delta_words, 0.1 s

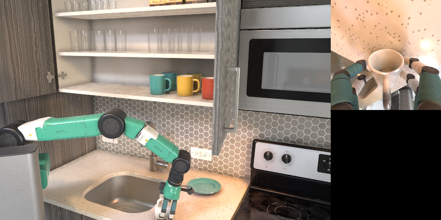R -8 696 1125, -28 95 17, 4 19 -98, 64, tips 18 -39 147, 18 40 146, -18 38 147, -18 -37 147. Camera 733, 0 23 97, 100 1 0

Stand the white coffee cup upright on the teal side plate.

R up 1 tipaway 0 close 18t500527493i500464490m500464489r500534489
